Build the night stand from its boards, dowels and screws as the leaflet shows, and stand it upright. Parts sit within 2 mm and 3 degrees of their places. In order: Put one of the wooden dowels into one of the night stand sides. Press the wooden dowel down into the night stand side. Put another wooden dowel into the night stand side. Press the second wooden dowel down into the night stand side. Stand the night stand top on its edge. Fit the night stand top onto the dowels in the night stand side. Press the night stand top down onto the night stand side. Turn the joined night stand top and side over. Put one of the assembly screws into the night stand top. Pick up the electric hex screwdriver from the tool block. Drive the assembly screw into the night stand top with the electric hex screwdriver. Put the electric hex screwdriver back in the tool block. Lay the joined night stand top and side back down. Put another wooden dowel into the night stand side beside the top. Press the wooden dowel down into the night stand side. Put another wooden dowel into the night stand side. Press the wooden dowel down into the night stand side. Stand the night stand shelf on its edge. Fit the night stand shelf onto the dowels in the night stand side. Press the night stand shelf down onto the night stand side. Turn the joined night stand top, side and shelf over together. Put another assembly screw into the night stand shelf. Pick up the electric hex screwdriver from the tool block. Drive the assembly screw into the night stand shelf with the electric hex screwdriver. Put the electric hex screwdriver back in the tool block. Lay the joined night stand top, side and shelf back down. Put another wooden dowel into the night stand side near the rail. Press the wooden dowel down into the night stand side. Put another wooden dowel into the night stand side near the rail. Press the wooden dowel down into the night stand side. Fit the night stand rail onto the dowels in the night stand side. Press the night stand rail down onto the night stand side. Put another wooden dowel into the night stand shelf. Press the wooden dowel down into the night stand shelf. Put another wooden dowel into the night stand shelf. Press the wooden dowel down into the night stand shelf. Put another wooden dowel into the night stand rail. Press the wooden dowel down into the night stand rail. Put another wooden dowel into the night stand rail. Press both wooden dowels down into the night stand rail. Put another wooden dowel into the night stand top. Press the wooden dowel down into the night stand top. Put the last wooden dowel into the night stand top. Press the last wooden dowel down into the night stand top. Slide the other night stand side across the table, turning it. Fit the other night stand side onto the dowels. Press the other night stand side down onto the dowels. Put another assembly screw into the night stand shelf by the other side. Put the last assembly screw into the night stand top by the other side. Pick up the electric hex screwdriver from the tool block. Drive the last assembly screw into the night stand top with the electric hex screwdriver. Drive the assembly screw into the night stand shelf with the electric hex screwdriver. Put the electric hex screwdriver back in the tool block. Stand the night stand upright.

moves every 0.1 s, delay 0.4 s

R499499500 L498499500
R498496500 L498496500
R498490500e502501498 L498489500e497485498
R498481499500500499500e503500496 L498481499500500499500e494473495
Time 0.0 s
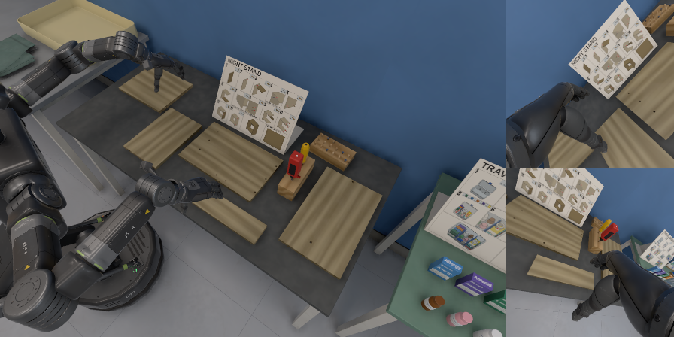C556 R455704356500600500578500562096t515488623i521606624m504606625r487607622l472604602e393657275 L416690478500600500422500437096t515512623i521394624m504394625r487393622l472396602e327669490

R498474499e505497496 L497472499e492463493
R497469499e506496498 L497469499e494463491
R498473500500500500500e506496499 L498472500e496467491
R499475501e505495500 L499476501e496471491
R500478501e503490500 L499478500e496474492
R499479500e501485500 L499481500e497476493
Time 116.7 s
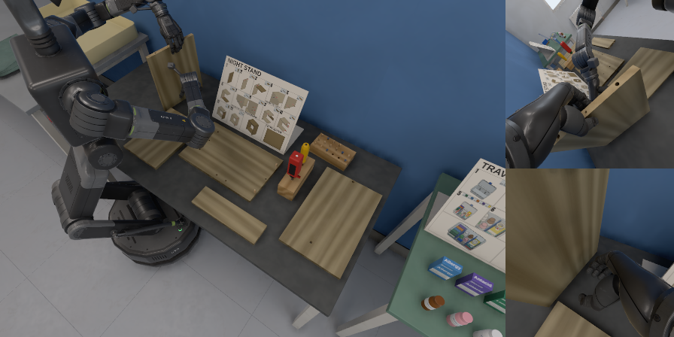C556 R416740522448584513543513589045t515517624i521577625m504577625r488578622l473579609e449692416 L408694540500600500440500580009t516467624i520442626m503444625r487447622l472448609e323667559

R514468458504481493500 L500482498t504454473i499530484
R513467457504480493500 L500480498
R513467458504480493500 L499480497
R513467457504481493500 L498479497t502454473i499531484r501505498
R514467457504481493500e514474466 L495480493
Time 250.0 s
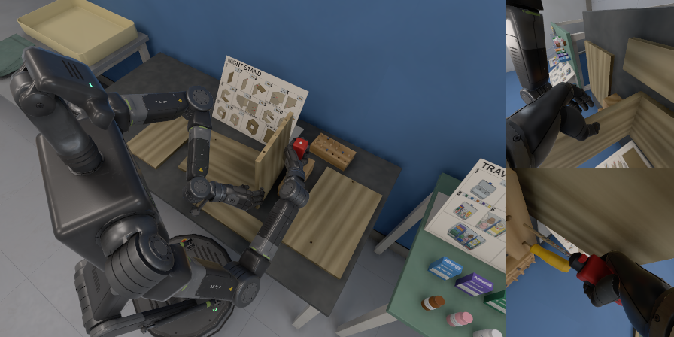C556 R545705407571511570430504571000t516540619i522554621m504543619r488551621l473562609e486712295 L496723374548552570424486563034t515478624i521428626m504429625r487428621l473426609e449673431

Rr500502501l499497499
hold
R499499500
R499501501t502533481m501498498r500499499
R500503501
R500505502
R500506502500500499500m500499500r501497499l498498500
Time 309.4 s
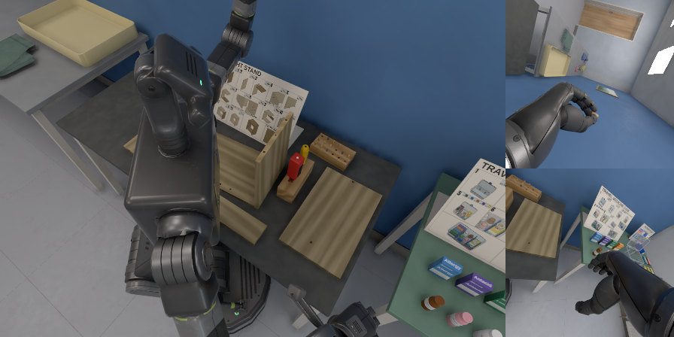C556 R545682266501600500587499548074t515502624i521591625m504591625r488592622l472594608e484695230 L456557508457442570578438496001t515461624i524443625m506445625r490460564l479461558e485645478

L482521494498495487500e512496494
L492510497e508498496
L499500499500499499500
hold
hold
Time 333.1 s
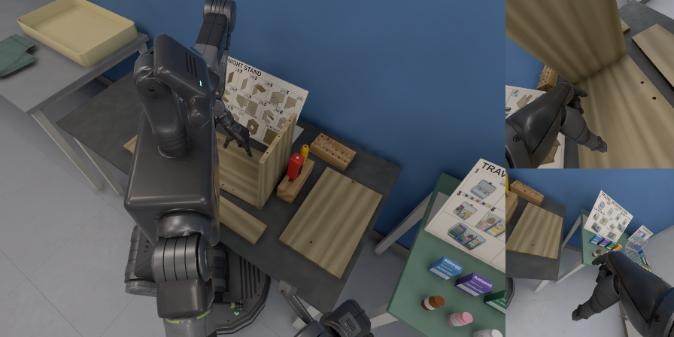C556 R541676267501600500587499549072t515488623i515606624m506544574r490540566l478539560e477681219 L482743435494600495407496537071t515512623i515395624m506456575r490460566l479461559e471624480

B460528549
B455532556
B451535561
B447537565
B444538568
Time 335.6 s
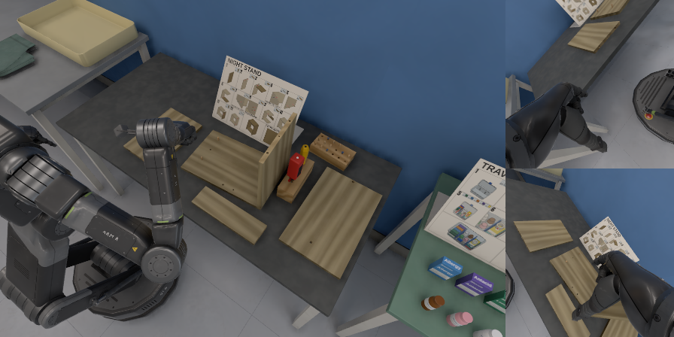C556 R442675384501600501512499599072t515488623i515606624m506544574r490540566l478539560e444681304 L272743436501600492415497447071t515512623i515395624m506456575r490460566l479461559e230624455

hold
hold
hold
hold
hold
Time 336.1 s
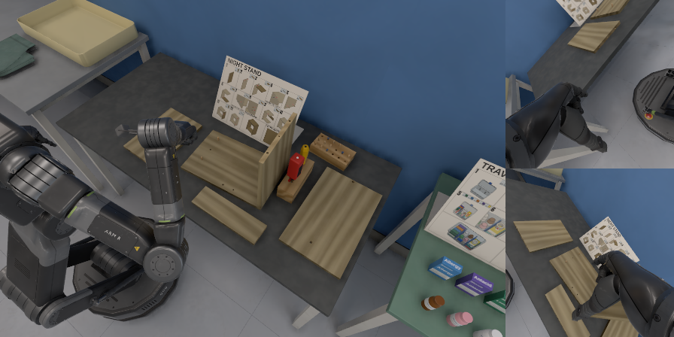C556 R442675384500600501512499599072t515488623i515606624m506544574r490540566l478539560e444681304 L272743436501600492415496447071t515512623i515395624m506456575r490460566l479461559e230624454

hold
hold
hold
hold
hold
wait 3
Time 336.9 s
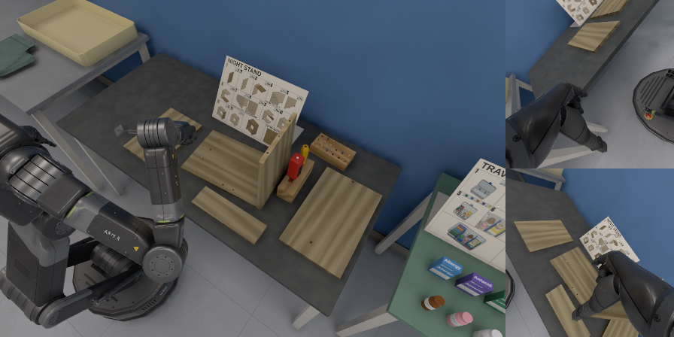C556 R442675384500600501512499599072t515488623i515606624m506544574r490540566l478539560e444681304 L272743436501600492415496447071t515512623i515395624m506456575r490460566l479461559e230624454

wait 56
L499500501
L497500501499500502500
L494500501499500503500
L491500502498500504500
L488500502497500505500e511493507
L485500503497500507500e515492510
L483499503497500508500e517491511
L481499504496500509500e517490510
L479498505496499511500e521490511
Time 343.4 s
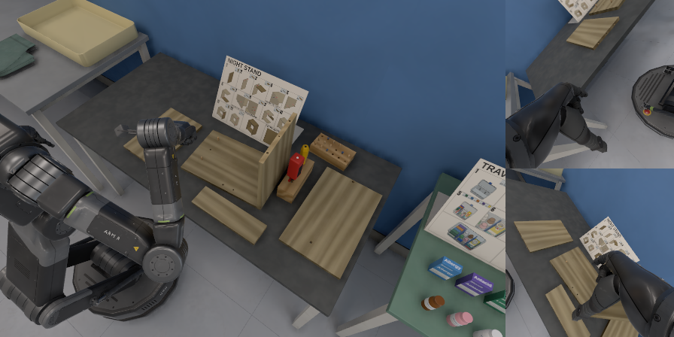C556 R442675384500600501512499599072t515488623i515606624m506544574r490540566l478539560e444681304 L269743436497599490415492447071t515512623i515395624m506456575r490460566l479461559e231623455

L477497506496499512500e524489512
L475496506495500513500e528490513
L474496508495500513500e530490514
L474494509495500514500e535491515
L475493510496499515500e538493515
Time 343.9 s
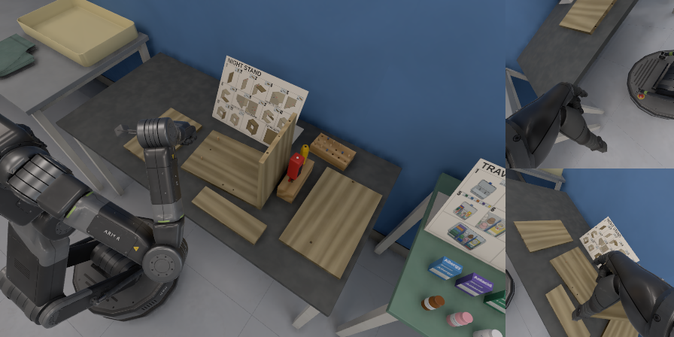C556 R442675384500600501512499599072t515488623i515606624m506544574r490540566l478539560e444681304 L260743438483597484418477448071t515512623i515395624m506456575r490460566l479461559e239619459

L476492512496500516500e542495515
L476491514496500517500e546497515
L478490516496500518500e550500514
L481490516497500518500e554504513
L484490518497501518500e558508511
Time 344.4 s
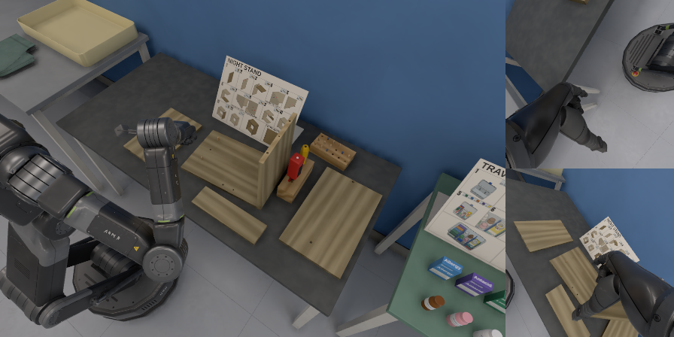C556 R442675384500600501512499599072t515488623i515606624m506544574r490540566l478539560e444681304 L246740441462589477426455449071t515512623i515395624m506456575r490460566l479461559e254614466

L488490518498502517500e559511508
L492491520499502517500e561515505
L497493519499502517500e562521501
L502496519499502517500
L506499517500504517500
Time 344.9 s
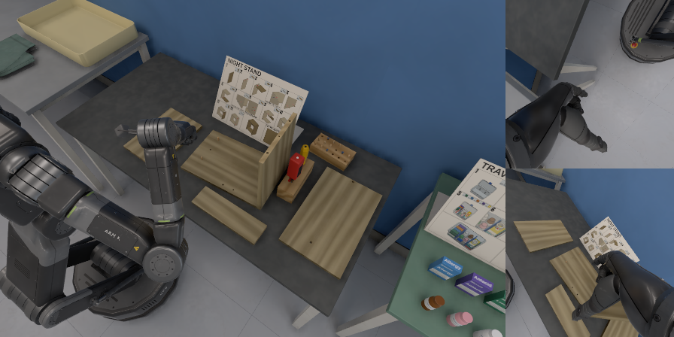C556 R442675384500600501512499599072t515488623i515606624m506544574r490540566l478539560e444681304 L236735449438573473442433453071t515512623i515395624m506456575r490460566l479461559e277615472

L510501515500506516500
L512505512498510515500
L510508509494519515500
L503509506487531516500e556554472
L495506505481539514500e542553473
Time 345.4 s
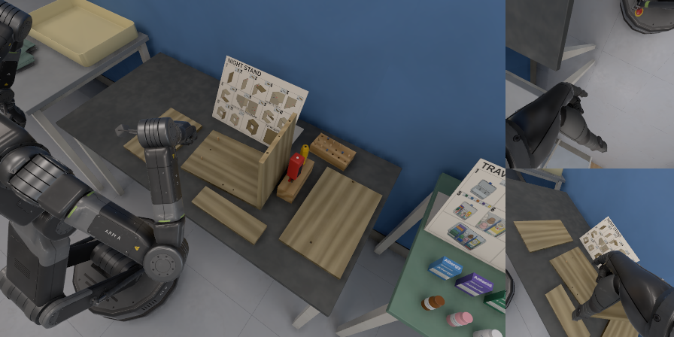C556 R442675384500600501512499599072t515488623i515606624m506544574r490540566l478539560e444681304 L235732458419553476461419456071t515512623i515395624m506456575r490460566l479461559e306624472

L487502506478542512500e524543481
L483499508477541510500e512536487
L482498510478540510500e505533490
L483497512478540510500e502532491
L484497512478540510500e499533491
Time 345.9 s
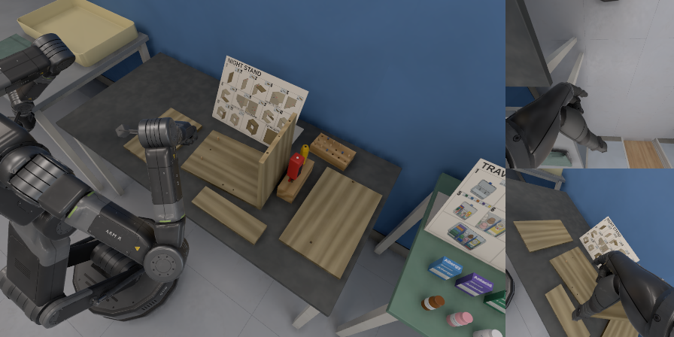C556 R443676384500600501512499599072t515488623i515606624m506544574r490540566l478539560e444681304 L237734463405529508470406487071t515512623i515395624m506456575r490460566l479461559e333646461

L485497514479541511500e497535491
L487497516480543511500e495539489
L490497518481545512500e492543487
L494497520482547512500e490546483
L501497520483551513500e486550479
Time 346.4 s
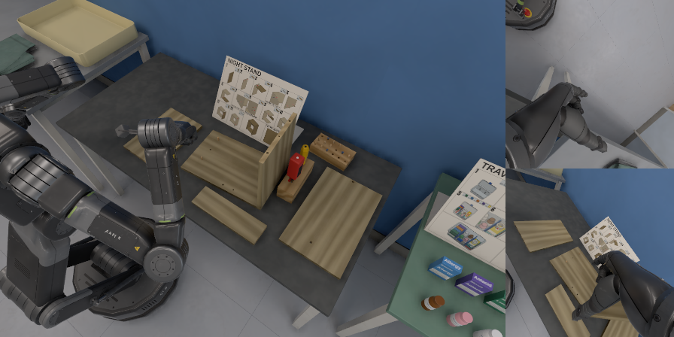C556 R443676384500600501512499599072t515488623i515606624m506544574r490540566l478539560e444681304 L229733470423527558495407536071t515512623i515395624m506456575r490460566l479461559e336662456

L509497519484555513500e483552475
L517499516485558514500e479553471
L525500510486560514500
L532502503486562514500
L536503495487562514500
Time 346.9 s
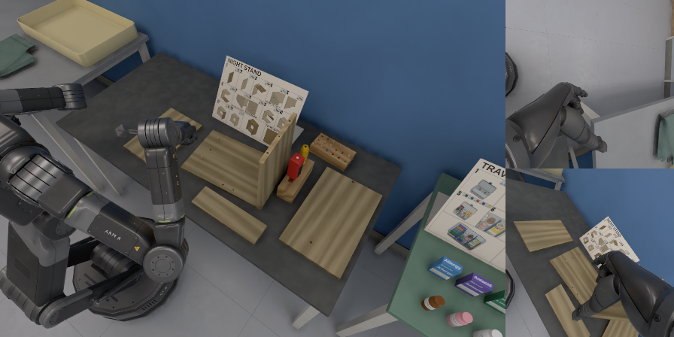C556 R443675384500600501512499599072t515488623i515606624m506544574r490540566l478539560e444681304 L229733480477540589548425546072t515512623i515395624m506456575r490460566l479461559e331682449

L535501490489561515500
L528497488493560516500e462536465
L519489493497558518500e453533468
L508479504503555521500e443528473
L500468519510552523500e435521481
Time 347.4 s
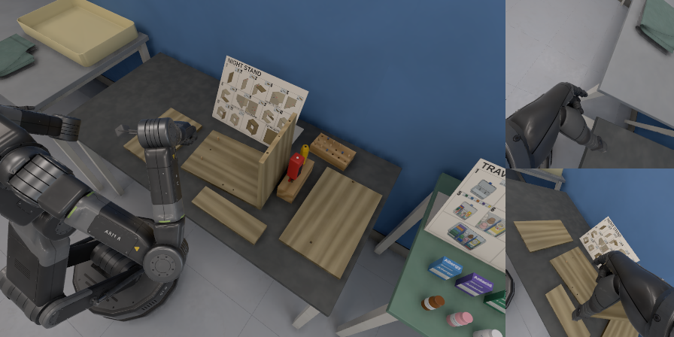C556 R443675384500600501512499599072t515488623i515606624m506544574r490540566l478539560e444681304 L246734481547563562584447490072t515512623i515395624m506456575r490460566l479461559e320706434

L497459530515547523500e430514488
L499456537517541521500e431506494
L506457537517536518500e436500498
L513460534516533515500e441495500
L519465528514530512500e446492500
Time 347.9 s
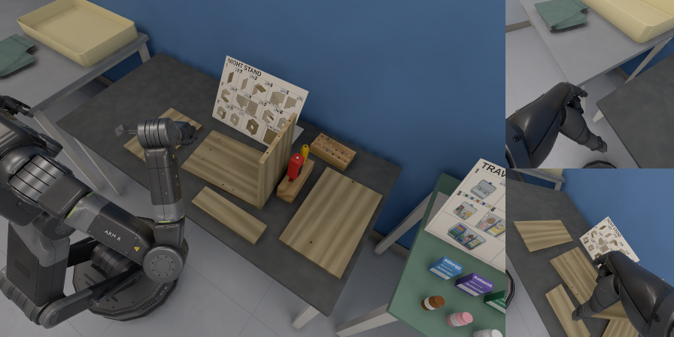C556 R442675384500600501512499599072t515488623i515606624m506544574r490540566l478539560e444681304 L253726480555583512555475421072t515512623i515395624m506456575r490460566l479461559e298720420

L523471522511529510500e449488501
L526478516508528508500e453486501
L527484511506526507500e457484501
L526490506504524507500e461483500
L524494502503523507500e464482500
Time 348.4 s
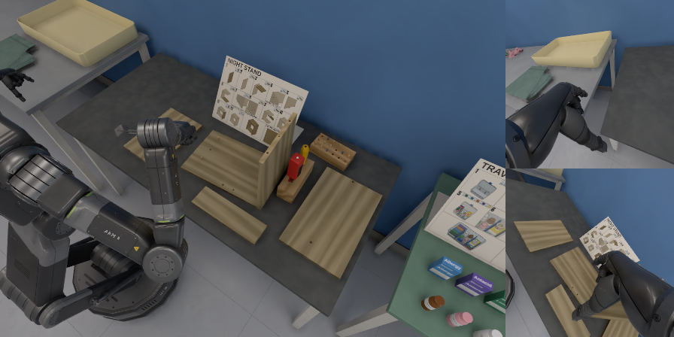C556 R442675384500600501512499599072t515488623i515606624m506544574r490540566l478539560e444681304 L257709494535593507504506400072t515512623i515395624m506456575r490460566l479461559e267720419

L522498499502523507500e467482500
L519501497502521507500e470482499
L516504496502520508500e473483498
L514505495503519509500e476483498
L511507494503518508500e480485498
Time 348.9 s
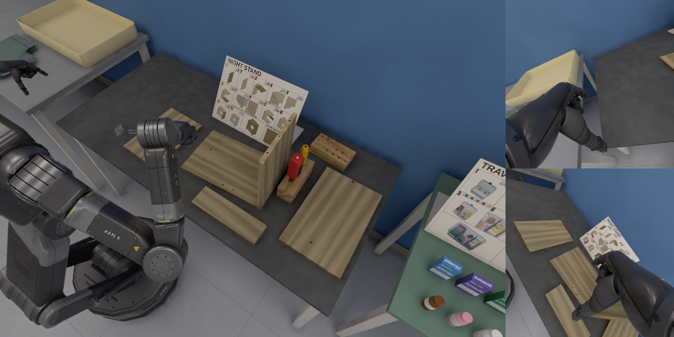C556 R442675384500600501512499599072t515488623i515606624m506544574r490540566l478539560e444681304 L269704496523597500460509409072t515512623i515395624m506456575r490460566l479461559e247713419

L509507494503516508500e483487498
L507507494502514507500e485488498
L506506495502511506500e488490499
L504505497501508504500e491492499
L503504498501506503500e494495499
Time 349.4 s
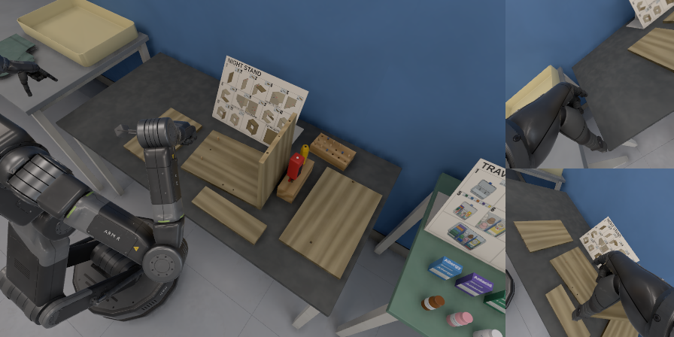C556 R442675384500600501512499599072t515488623i515606624m506544574r490540566l478539560e444681304 L275707493509600498432504427072t515512623i515395624m506456575r490460566l479461559e234704418

L502502499e497497500
L502501500500502500500
hold
L500499501500500500500
hold
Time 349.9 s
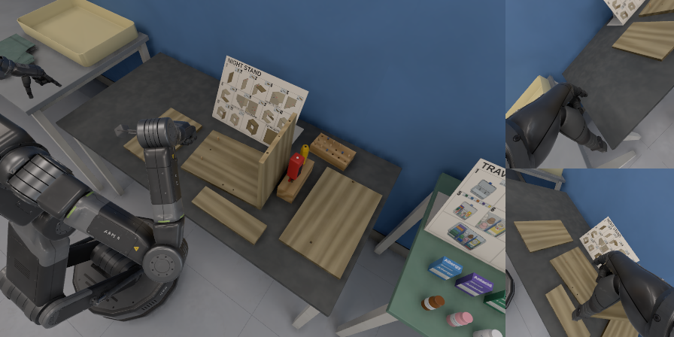C556 R442675384500600501512499599072t515488623i515606624m506544574r490540566l478539560e444681304 L277710491500600500421500438072t515512623i515395624m506456575r490460566l479461559e229700418

hold
hold
hold
L501500501
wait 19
R499508510499503502500t500507502i500498501 L512504503498498501500t500493502i500502501
R498518521499507503500t500510502i500492502 L526508505497496501500t500490502i500507502
R496528536498511505500t500509501i500489502 L542514508495493502500t500491501i500510501
R495534545498513507500i500495501e507504523 L552517510494492502500i500506501
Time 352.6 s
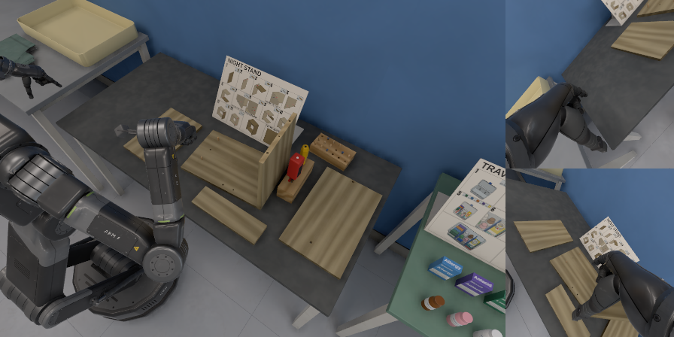C556 R442675384500600501512499599072t515488623i515606624m506544574r490540566l478539560e444681304 L277710491500600500421500439072t515512623i515395624m506456575r490460566l479461559e228699418

R492537550499514507500t500502500e504514536 L557520511493491502500t500499500i500502500
R490537551499514507500i500505498e499525545 L558520511494490501500t500495501i500504501m500500499e535511530
R489536551499514507500 L558520510494490501500t500499500i500501500e542515527
R490535551499513507500 L558519510494490500500t500498500i500501500e547515524
R490536551499513507500 L557518510494491500500t500495500i500504500m500500497r500500498l500500498e548514521
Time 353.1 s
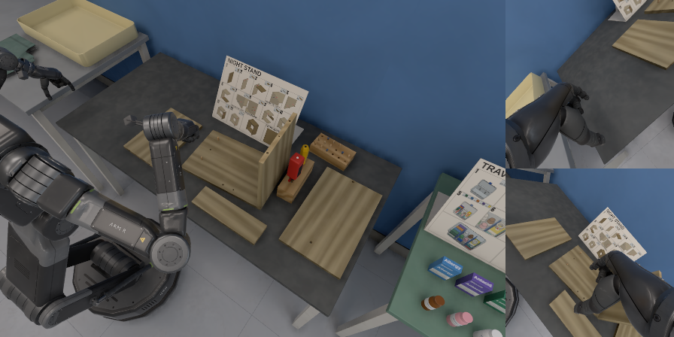C556 R440687397493600498526504596055t515498625i515593627m506544574r490540566l478539560e446680309 L293716493497600492427493432057t515502624i515404626m506456575r490460566l479461559e232699426

R490537550499513507500t500503500i500504499 L557519509495491499500t500494501i500506501r500500497
R490538550499513507500t500522500i500485501m500500498r500501498l500500498 L557519509495491499500t500502499i500499499m500500501r500500501l500500501
R491538549499512506500t499500499i499504498m501500500r501500500l501500500 L557518509495491498500t500505499i500496499
R492539548499512506500i500508497m500500501 L557518509495491497500
R493540548499512506500t500488499i500514497m500500501r500500501l500500501 L557518508495491497500
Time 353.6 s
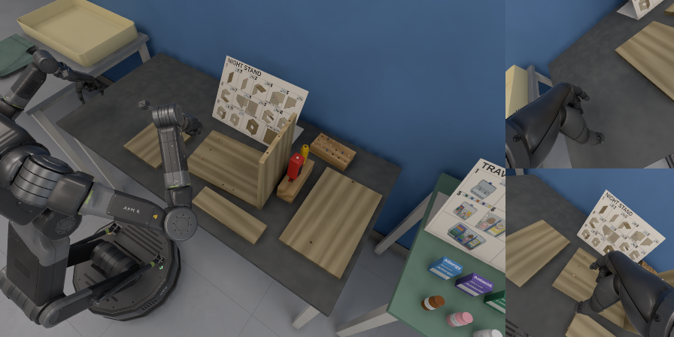C556 R435704421480598498546511588054t516499625i515593627m506544574r490540566l478539560e444692331 L321725498498598481439484423050t515497625i515408626m506456572r490460564l479461558e252705439

R494541548500511506500t500495500i500508498 L557519508495491497500
R495541547500511505500i500505498 L556519509495492497500
R496541547500510505500i500505498 L556520509495492496500
R496539547500510505500t501520500i500490501m500500499r500500498l501500499 L554519509496492495500e542489507
R496536543500508505500t501500500i500507498m500499500r500500499l501500500 L551519508496493495500e532483513
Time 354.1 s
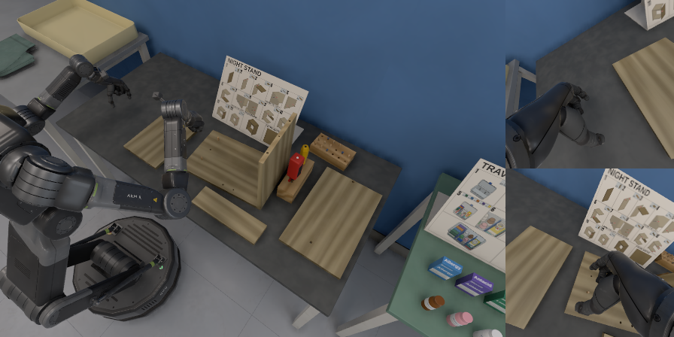C556 R432723445470595500561519577053t515500624i515592627m506544574r490540566l479539560e434701350 L349735502505596472450478416054t515500624i515406625m506456574r490460566l478461560e277708445

R497531538500507504500t500496500i500508498m500500501r500500501 L544517509497494496500e527480515
R497523528500505502500m500500501r500500501 L531513507498495497500e523485510
R498515519500504501500 L520508504499497497500
R498507509 L509504501
R499501503 L503501500500499499500
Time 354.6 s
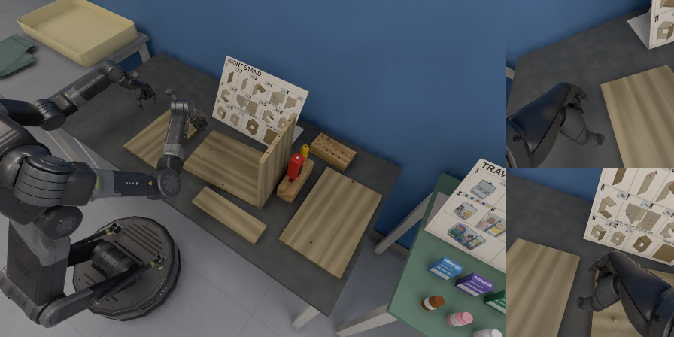C556 R430742467461592504569526567044t516506625i515589628m506543574r490540565l479539559e423703369 L375745506514593465459473413055t515501624i515406625m506456574r490460566l478461560e298704448

Rt500507501i499500500m500500499l500500499
Rt501530499i501476501m500500497r500500497l500500498
Rt503551491i503453495l500500497 L499499499
Rt504551484i505448487m500500497r500500497l501500497
Rt499472500i499528497m500500502r500500502l500500502
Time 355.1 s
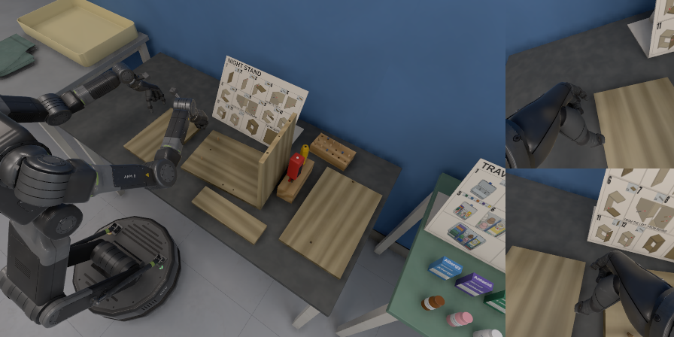C556 R429748474460591505572528564053t515500625i515593627m506543575r490540566l479539560e419701377 L383748507518591464462472412055t515501624i515406625m506456574r490460566l478461560e306700451

Rt498477506i497525502r500500502l500500502
Rt499484504i499513500r500500502
Rt500499499i500497498r500500501l500500501
Rt500493499i500504499
R499498498t500485500i500513500 L499498498
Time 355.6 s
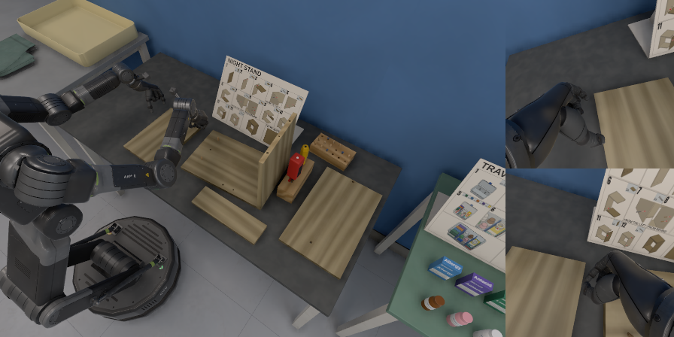C556 R429748474460591505572528564014t516528624i515570627m506543573r490540565l479539558e419701377 L383748507518591464462472412055t515501624i515406625m506456574r490460566l478461560e306700451

Rt500483500i500516500
Rt500486500i500514500 L499498498
hold
Rt500496500
hold
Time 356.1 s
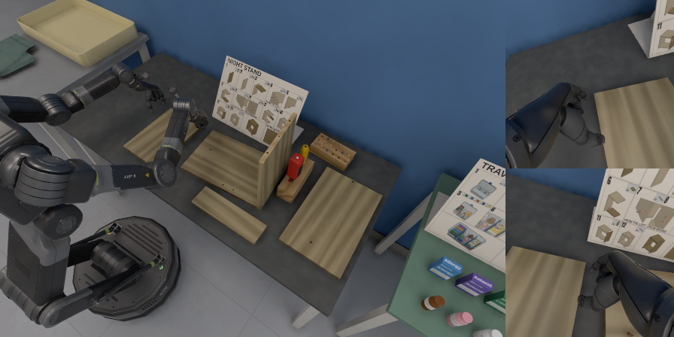C556 R429748474460591505572528564037t515511625i515583625m506543574r490540566l479539560e419701377 L383748507518591464462472412055t515501624i515406625m506456574r490460566l478461560e305700451

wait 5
R499506499 L500506499
R498514500 L501514498
R497522500 L501522497
R497524501 L503524497
R495520502 L505521496
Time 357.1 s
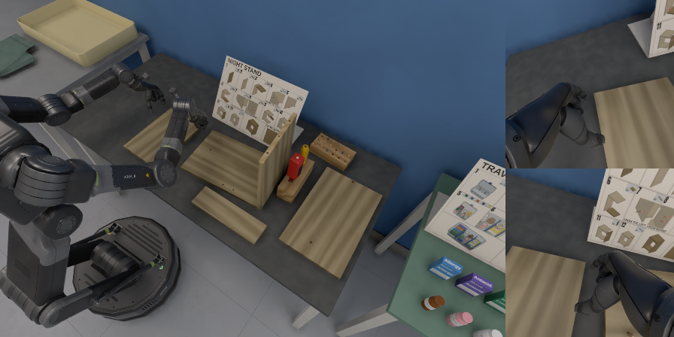C556 R429748474460591506572528564054t515499625i515594625m506543574r490540566l479539560e419701377 L383748507518591464462472412055t515501624i515406625m506456574r490460566l478461560e305700451

R492513504 L507513494
R488505507 L510505492
R488501508 L511501491
R487499508 L511500490
R488499507i504498501 L511500491i503501501
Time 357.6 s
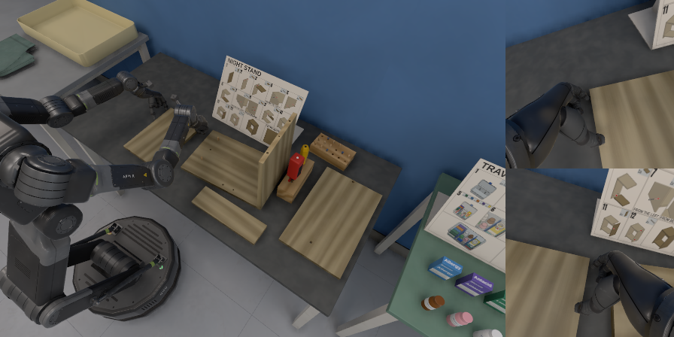C556 R428758475460591505572528564054t515499625i515594625m506543574r490540566l479539560e416702378 L384758506518591463462472412055t515501624i515406625m506456574r490460566l478461560e308701449

R489499506i506496501 L510500492
R490499506i506493502 Li504506502
Ri507492503 Li505508502
Ri508490503 L508501492i505509502
Ri509489503 Li506510502
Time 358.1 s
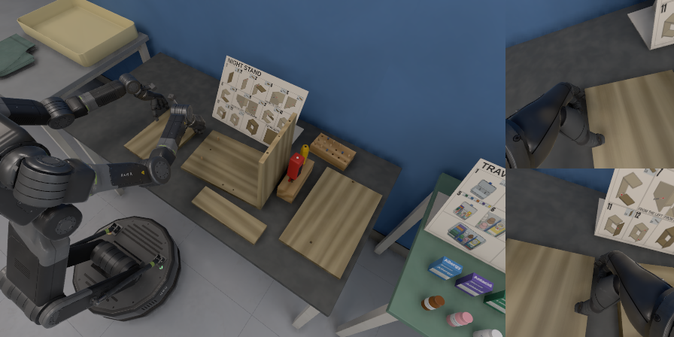C556 R425759477462592505574527562057t515499625i511600624m506543574r490540566l479539560e413702380 L387759504518592465464473410057t515501624i511401624m506456574r490460566l478461560e310701448

Ri509489503 Li506510502
Ri510488503 Li506511503
Ri510487503 L508500491i507512503
Ri511486503
R489497504i511486503 L508498491i508513503
R489492504i512485503 L508493491i508514503
R488486504i511485503 L508487491i508515503
R488478504i511484503 L507479490i509516503
R488469504i511483502 L508471491i509516503
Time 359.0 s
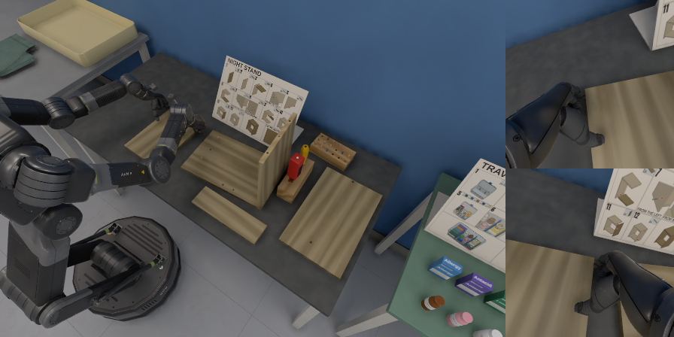C556 R426759477462592506575527561056t515499625i512598624m506543574r490540566l479539560e413702381 L387759505518592466466474410057t515501624i511402624m506456574r490460566l478461560e310701448

R489462506 L510464492i509516503
R491457509i511483502 L512458496i510517503
R493453514 L515454499
R494451515 L516452500
R493448514e508480515 L517450499i510515502
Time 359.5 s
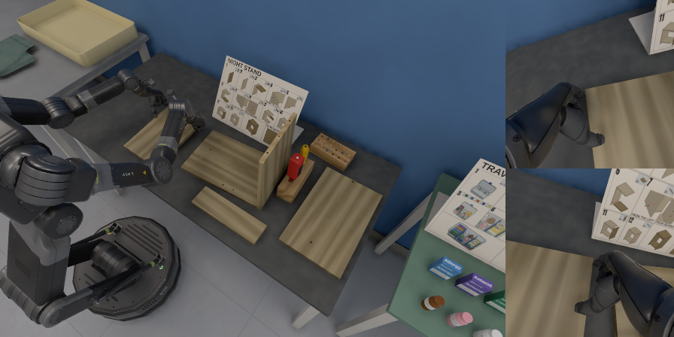C556 R426752476462592505575527560055t515499625i514596625m506543574r490540566l479539560e415702380 L386752504517592465466473410056t515501624i511404625m506456574r490460566l478461560e309701448

R492448511e508480513 L515449497i511515502
R490448509e507481512 L513449494
R488450506i510484502 L511451491i511516502
R486453504 L509454489i512516502
R485455502 L507456487
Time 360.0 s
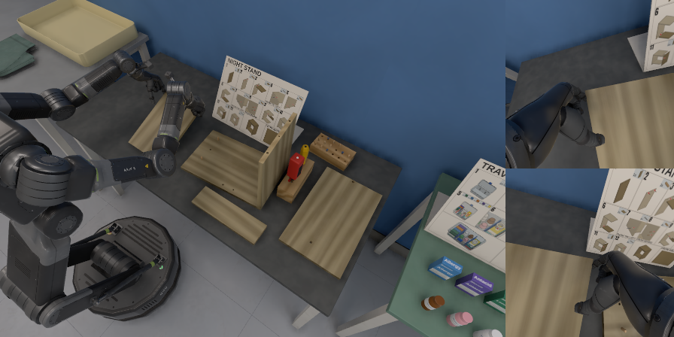C556 R428732480462592505575528560054t515499625i515595625m506543574r490540566l479539560e418696384 L389732508517592466467473410055t515501624i511406625m506456574r490460566l478461560e311695453

R483458499 L506458485e498485511
R482461495503494502500e510487502 L503461482i513516501e491485514
R480465491i511482502e515487497 L499465479e486487514
R477469485e519489492 L494469473i513516501e485494509
R472472477e515496489 L489472467e484502504
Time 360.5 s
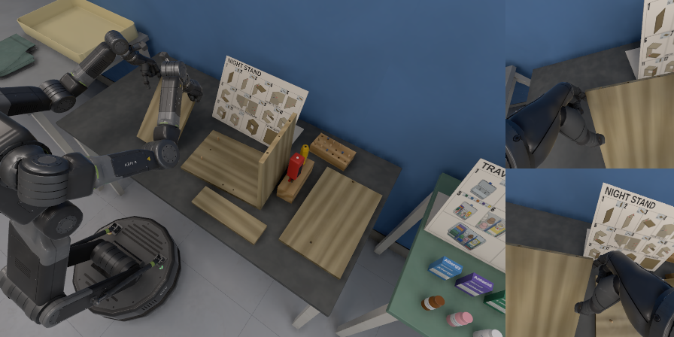C556 R428711480462592506575527560055t515499625i514596625m506543574r490540566l479539560e422688388 L388711508517592466467473410055t515501624i512406625m506456574r490460566l478461560e313689457

R469475470 L485475461
R467478466i510483501 L482477458i511516502
R467481466 L480481458
R469485469e508503488 L481485461e480506501
R471488472e513496487 L483489464e475499505
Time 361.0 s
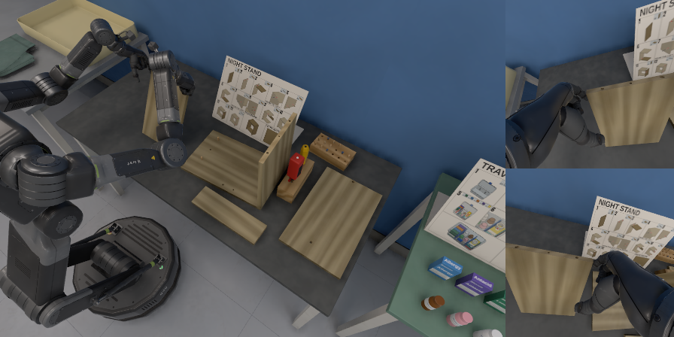C556 R423697471462592507576526560054t515500625i515594626m506543574r490540566l479539560e430684384 L382698500518592466467473409054t515501624i515406625m506456574r490460566l478461560e305685463

R474492476i508485501e516492487 L486492469i508514501e475495507
R478494480i508486501e512493489 L490495473e480495505
R481496485i507487502e509495492 L494497478e485497503
R485498491e505497495 L498498482i508511501e491498502
R488499497i506489501 Li507510501
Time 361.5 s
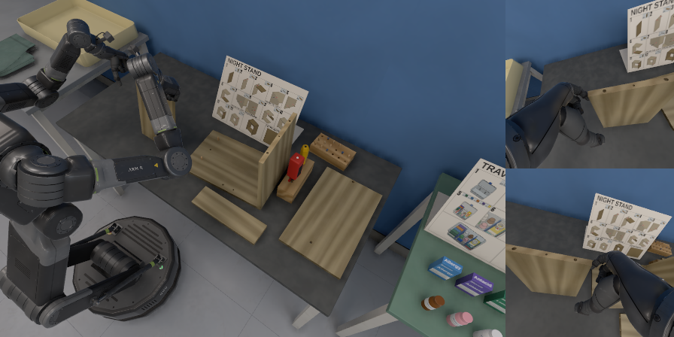C556 R413690455462592507575526561053t515499625i517592626m506543574r490540566l479539560e434686377 L371690485518592466467474410054t515501624i518408626m506456574r490460566l478461560e294688463

Ri506489501
Ri506490501 Li507510501
Ri506491501 Li507509501
Li506509501
Ri506491501 Li506508501
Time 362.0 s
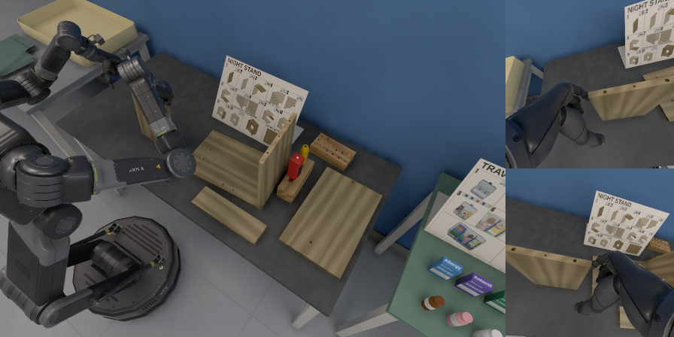C556 R409689450462592507575526561053t515499625i517591626m506543574r490540566l479539560e439683373 L367689480518592466466473410053t515501624i518408626m506456574r490460566l478461560e287686465

Ri506491501
Ri505491501 Li506508501
Ri505491501 Li505508501
Ri505491501
hold
Li504508501
Ri506491501
R493500500 L503500493i504508501
R489500495i506492501e503498497 L500500488i504507502e494499501
R485499489i505492501e508494494 L495499483e487495503
R483499486e511490492 L493499480e482492505
R483500486e511490492 L492500480e482492505
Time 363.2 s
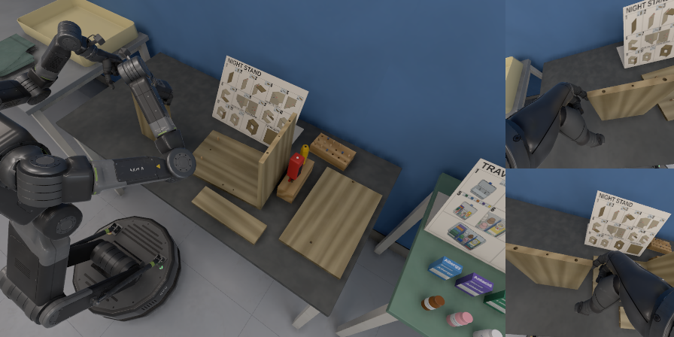C556 R408689450462592507574526562054t515499625i516593625m506543574r490540566l479539560e438683374 L367689480518592465465473410054t515501624i516407626m506456574r490460566l478461560e287686465

R485500488e509491493 L494501482i504507501e485493503
R486501490e507493495 L496502484e488494502
R488501493e505494496 L498502487e491495502
R490501495i506493502e505495497 L498502489e492495502
R491500497e504494498 L500501491e494495502
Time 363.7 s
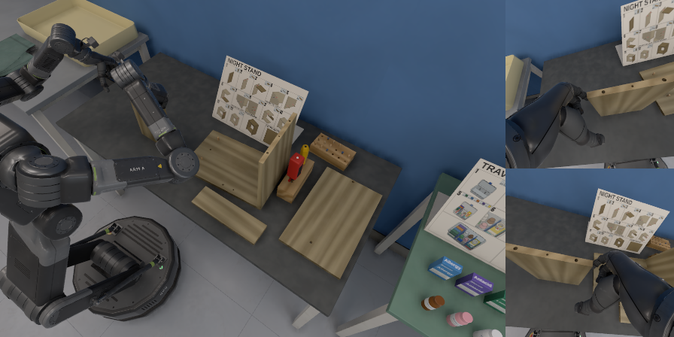C556 R404689445462592507574526562054t515499625i515593625m506543574r490540566l479539560e442679371 L363689474518592466465474410054t515501624i515406626m506456574r490460566l478461560e281683467

Re504494498 Li505505500e495494502
R493501500i506494502 L502501494
Ri506494501
hold
R494501501
